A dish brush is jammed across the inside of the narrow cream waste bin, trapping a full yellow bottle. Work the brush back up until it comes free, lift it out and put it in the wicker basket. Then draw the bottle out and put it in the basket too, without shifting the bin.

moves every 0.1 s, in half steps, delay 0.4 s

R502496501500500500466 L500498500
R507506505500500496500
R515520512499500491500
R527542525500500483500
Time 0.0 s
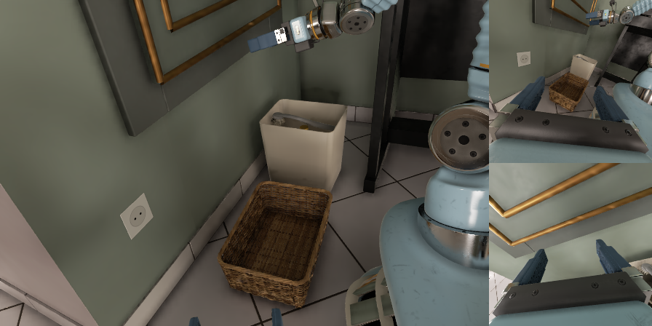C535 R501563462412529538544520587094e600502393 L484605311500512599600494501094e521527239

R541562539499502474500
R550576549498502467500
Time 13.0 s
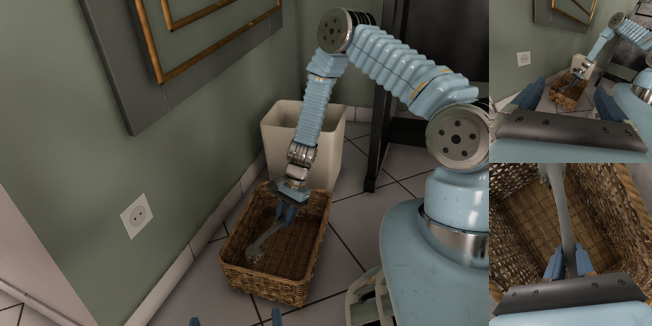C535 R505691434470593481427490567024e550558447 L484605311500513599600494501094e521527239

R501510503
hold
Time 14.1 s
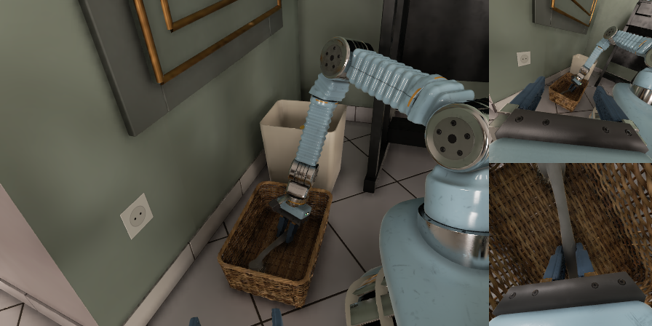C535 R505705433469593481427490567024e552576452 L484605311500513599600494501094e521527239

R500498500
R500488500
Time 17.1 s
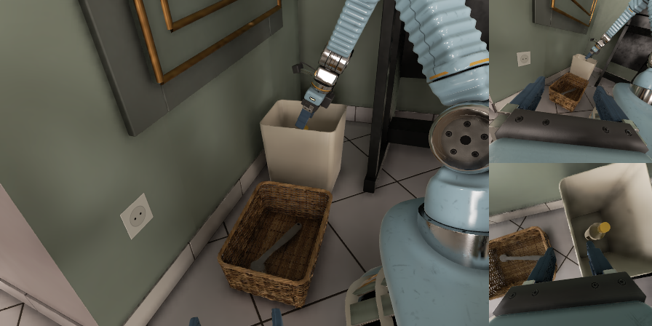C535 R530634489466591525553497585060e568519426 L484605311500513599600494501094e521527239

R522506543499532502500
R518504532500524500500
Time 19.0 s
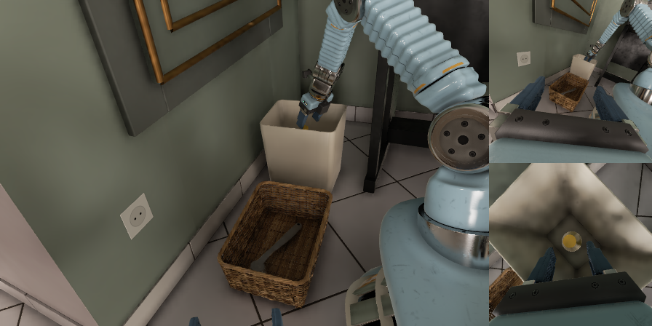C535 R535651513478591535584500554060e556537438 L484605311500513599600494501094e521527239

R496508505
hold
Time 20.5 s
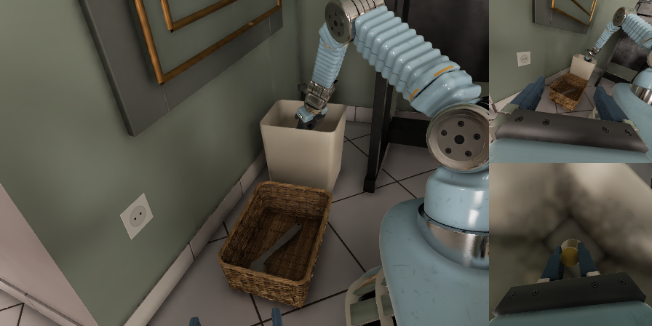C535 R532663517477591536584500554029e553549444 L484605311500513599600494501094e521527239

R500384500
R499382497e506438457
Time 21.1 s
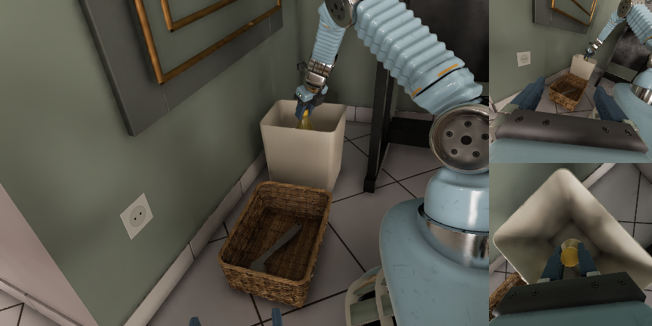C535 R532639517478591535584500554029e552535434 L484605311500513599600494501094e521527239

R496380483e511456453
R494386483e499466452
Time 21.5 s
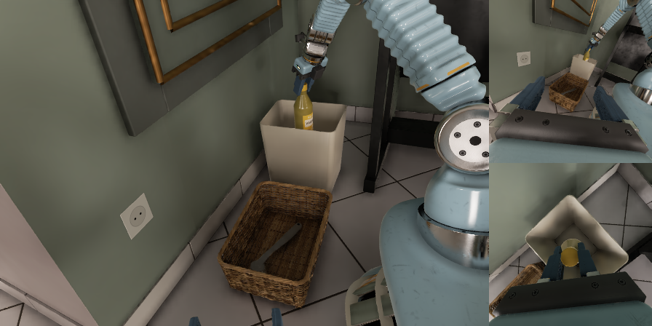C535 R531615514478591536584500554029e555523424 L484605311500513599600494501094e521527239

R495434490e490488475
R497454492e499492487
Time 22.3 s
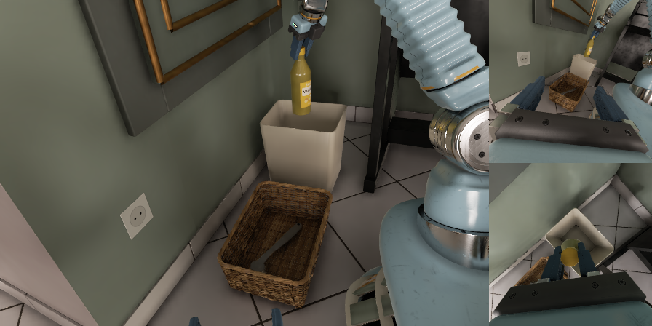C535 R530590510477591536584500554029e553516413 L484605311500513599600494501094e521527239

R469488441e481484450
R462494421e472484434
R452506407e469486424
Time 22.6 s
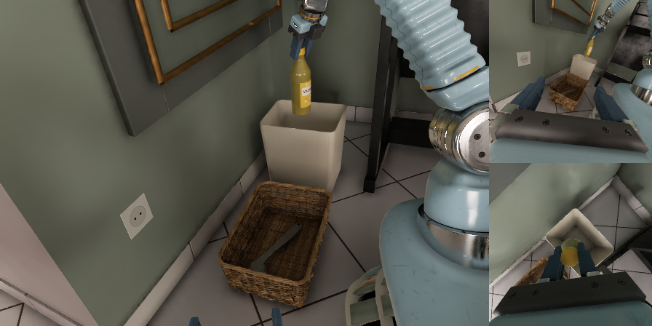C535 R530590510477591536584500553029e553515411 L484605311500513599600494501094e521527239

R451518404e473490425
R453532405
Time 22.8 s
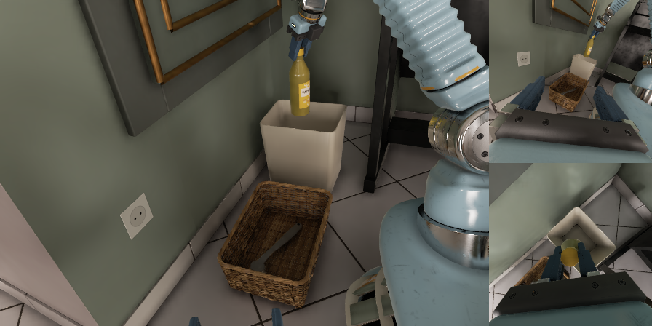C535 R527589505477590536584500553029e551514406 L484605311500513599600494501094e521527239

R454540408
R455548410
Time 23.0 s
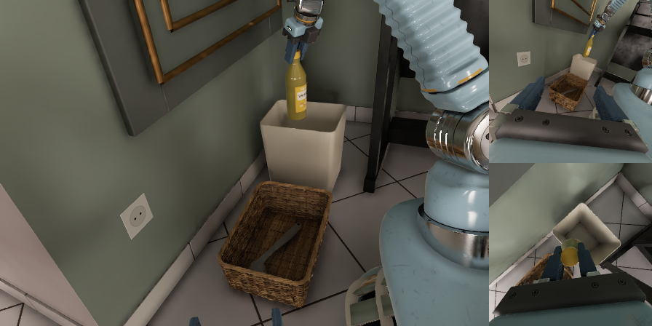C535 R524589499477590536584500554029e549513402 L484605311500513599600494501094e521527239

R458554413
R461560417
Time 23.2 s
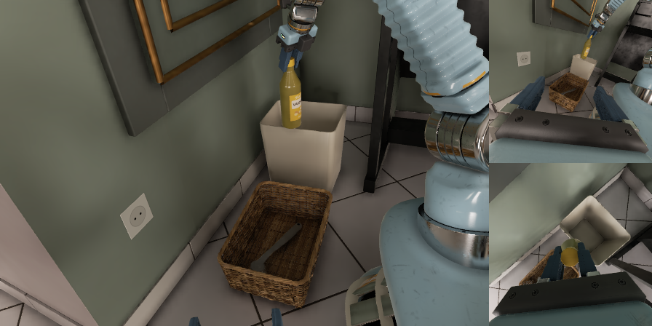C535 R518592489477590537585500553029e547511394 L484605311500513599600494501094e521527239

R462566421
R467572434
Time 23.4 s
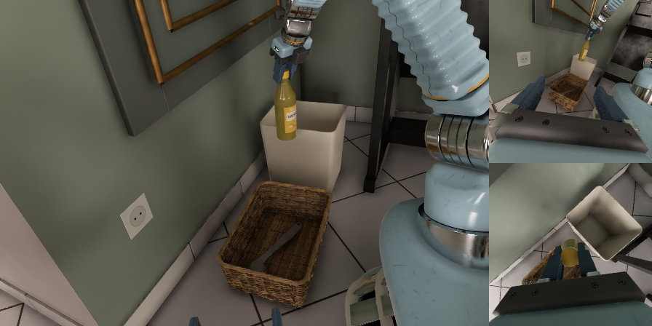C535 R513596479477590537585500553029e545511387 L484605311500513599600494501094e521527239

R474580445
R481586459
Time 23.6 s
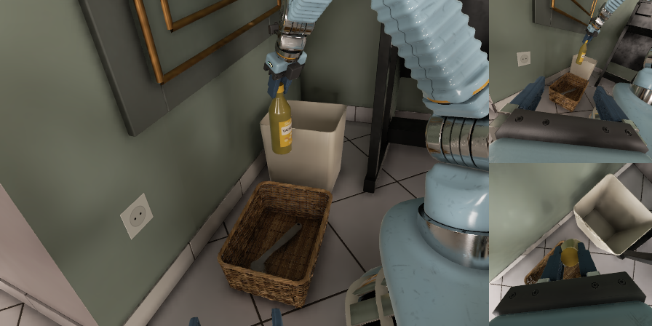C535 R509603470477590537585500553029e542511381 L484605311500513599600494501094e521527239

R488590470
R496590483
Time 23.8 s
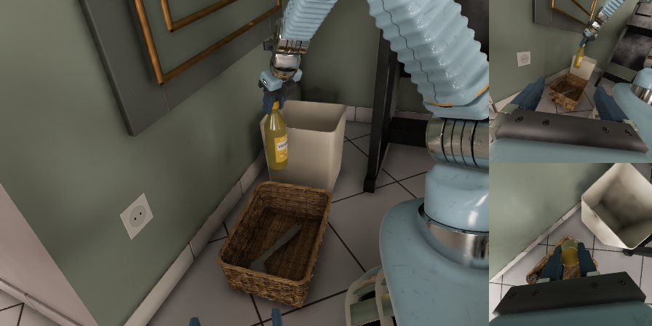C535 R503613460477590537585500553029e539513377 L484605311500513599600494501094e521527239

R501584492
R503582497e520534632
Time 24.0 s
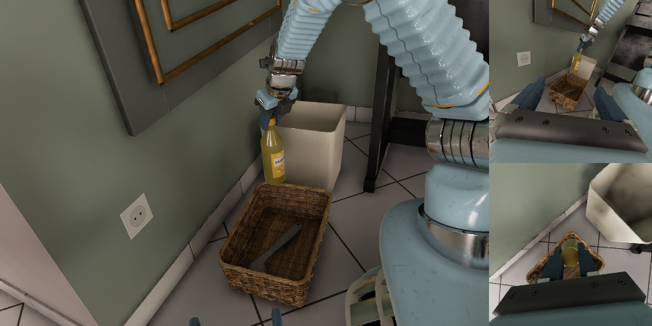C535 R501620456477590537585500553029e538514378 L484605311500513599600494501094e521527239

R501582498e509550617
R498576499
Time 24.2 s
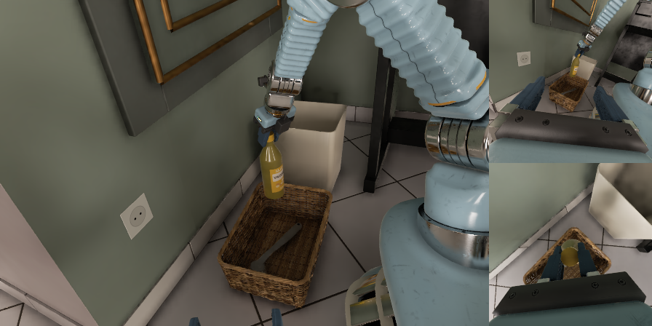C535 R499633452477590537585499553029e537517390 L484605311500513599600494501094e521527239

R502566501
R502546501
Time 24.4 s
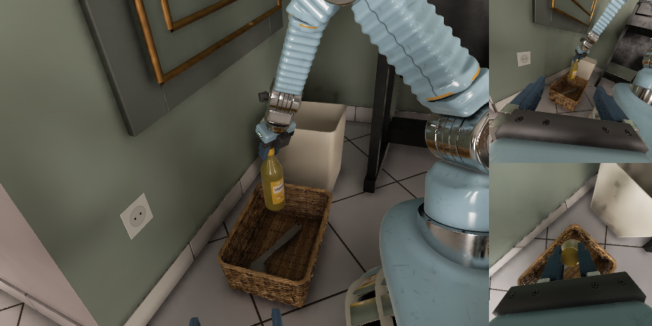C535 R499642452478590537585499553029e539520405 L484605311500513599600494501094e521527239

R502528501
R502512501
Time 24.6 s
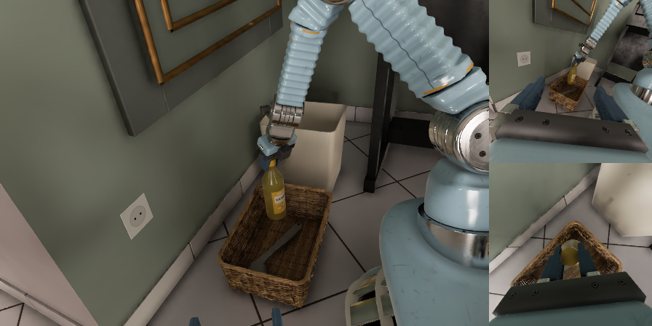C535 R499649451477590537585499553029e539523410 L484605311500513599600494501094e521527239

R502502501
hold
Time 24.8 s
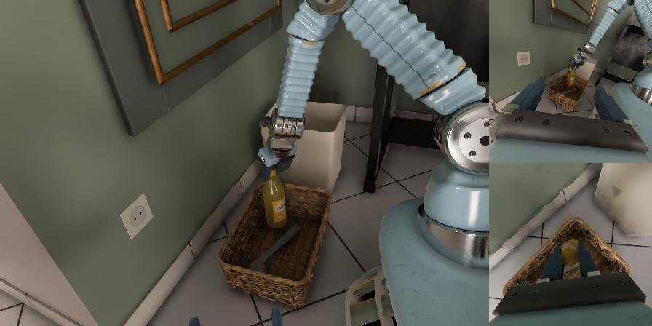C535 R499658451477590537585500553029e537531419 L484605311500513599600494501094e521527239

hold
R500498500497500501540
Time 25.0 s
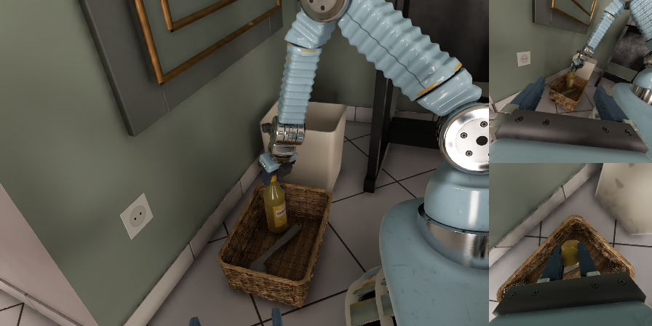C535 R499661451477590536584500553029e537532420 L484605311500513599600494501094e521527239

R500498500497500501540
R500498500500500500538
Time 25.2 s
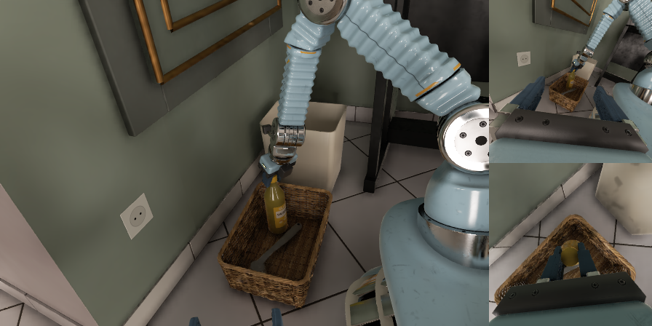C535 R499662452477590536584500554029e537533420 L484605311500513599600494501094e521527239

hold
hold
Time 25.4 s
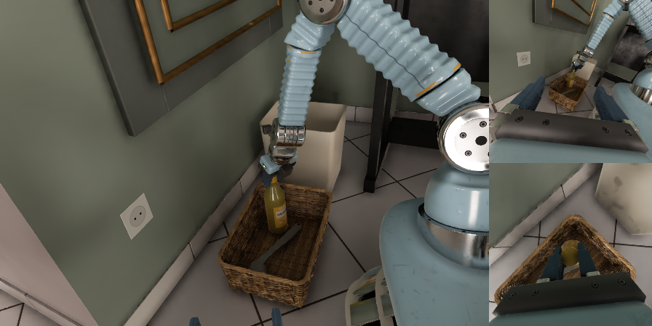C535 R499662452477590536584500554029e537533420 L484605311500513599600494501094e521527239

hold
R501494498
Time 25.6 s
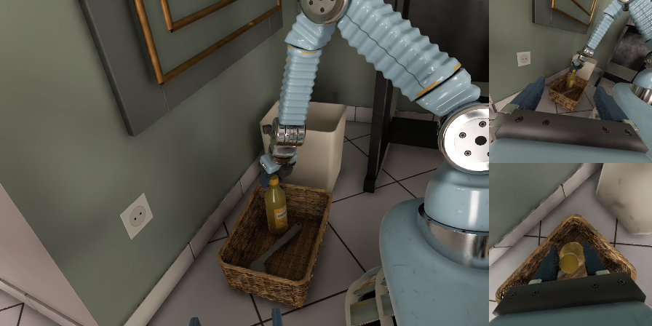C535 R499662452477591536584500554061e537533421 L484605311500513599600494501094e521527239

R505482493
R509466488
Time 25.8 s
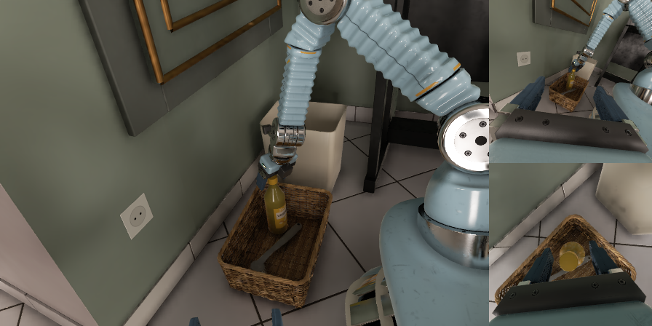C535 R499662452477591536584500554070e537533421 L484605311500513599600494501094e521527239

R514446480
R516432474
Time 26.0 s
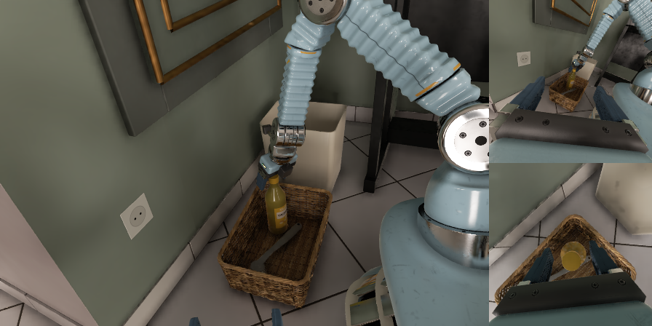C535 R499662452477591536584500554070e537533421 L484605311500513599600494501094e521527239

R517430472
R516438476
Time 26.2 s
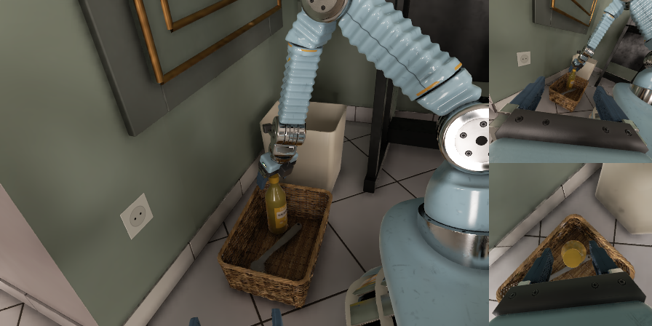C535 R500660451477591536584500554070e537532420 L484605311500513599600494501094e521527239

R513454483
R509470488
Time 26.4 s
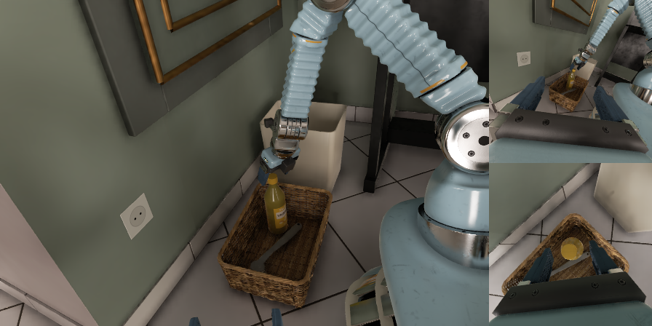C535 R501654448477590536584500554070e540527417 L484605311500512599600494501094e521527239

hold
Re495498490
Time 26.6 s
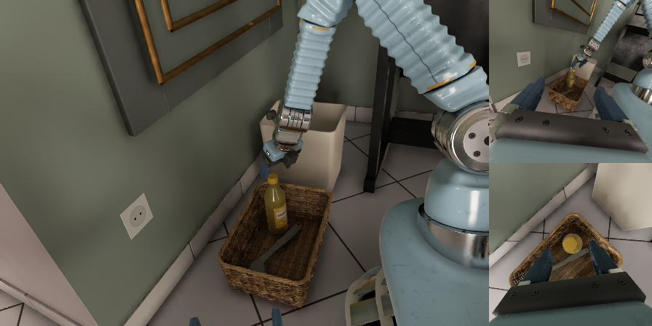C535 R503647445477590536584500554070e544521412 L484605311500512599600494501094e521527239

hold
hold
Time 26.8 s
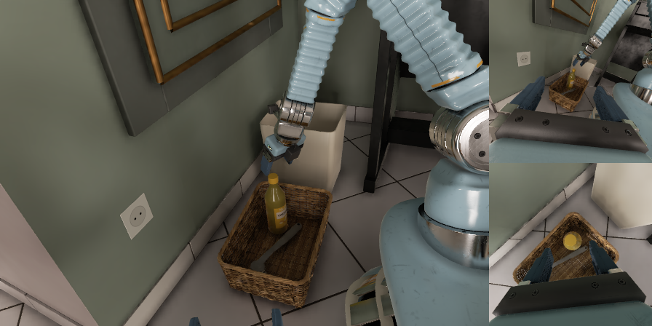C535 R504642444477590536584500554070e547517409 L484605311500512599600494501094e521527239

hold
hold
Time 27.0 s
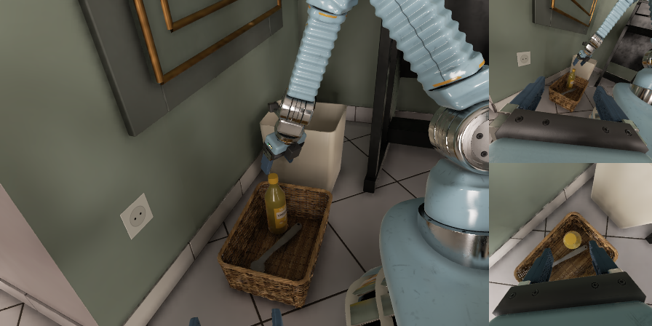C535 R504642443477590536584500554070e548515407 L484605311500512599600494501094e521527239

hold
hold
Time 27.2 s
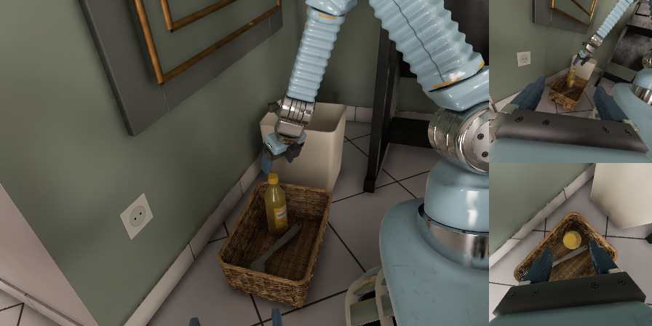C535 R504642444477591536585500553070e548516406 L484605311500513599600494501094e521527239

hold
hold
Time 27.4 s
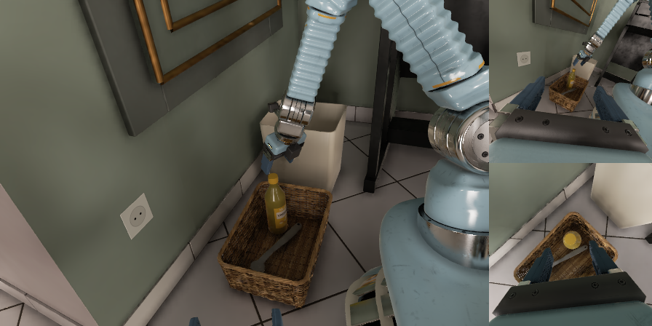C535 R504642444477591536584500553070e548516406 L484605311500513599600494501094e521527239

hold
hold
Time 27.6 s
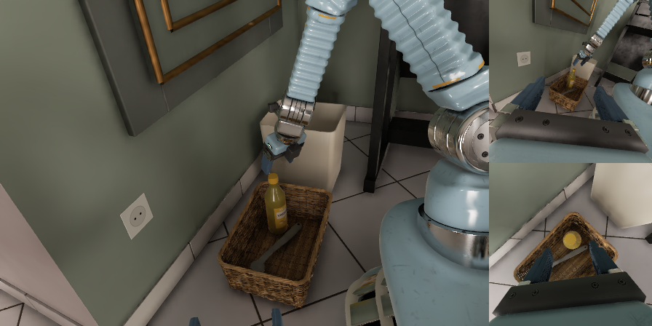C535 R504642444477591536584500553070e548516406 L484605311500513599600494501094e521527239

hold
hold
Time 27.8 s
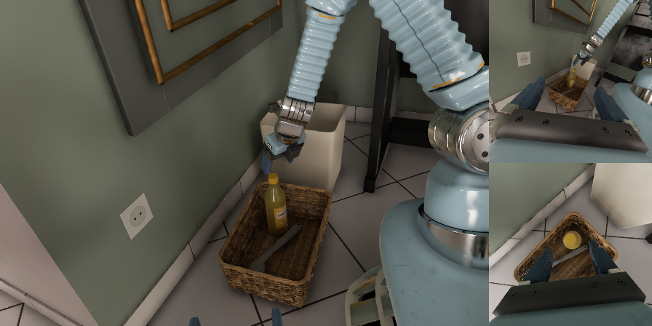C535 R504642444477591536584500553070e547516406 L484605311500513599600494501094e521527239

done
